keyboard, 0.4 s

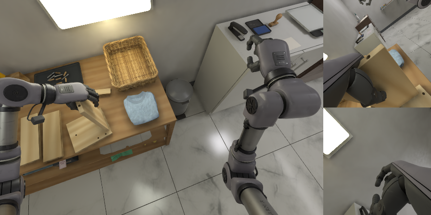R 294 357 362, 4 67 74, -9 -74 67, 8, tips 16 30 108, 22 62 109, 5 43 74, -11 40 66, -27 38 59. L -289 514 238, 4 100 5, -88 6 -48, 29, tips 16 -25 125, 22 -68 125, 5 -68 125, -13 -68 122, -33 -69 110. Base. Head 0 66. Camera 1467, 0 91 41, 100 0 0

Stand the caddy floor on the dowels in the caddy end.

R> x1 L> d2 r1 s3 x15 thumb -1 -1 0
